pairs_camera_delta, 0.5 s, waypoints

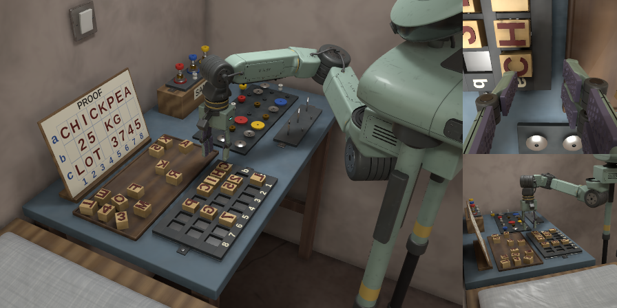R -41 -8 1360, -2 81 58, -88 -29 38, 46. Base. Camera 852, 2 -82 -58

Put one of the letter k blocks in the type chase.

position x=-109 y=-49 z=+61 rotation rx=-0.1 ry=+5.2 rz=+3.7 grip=+1
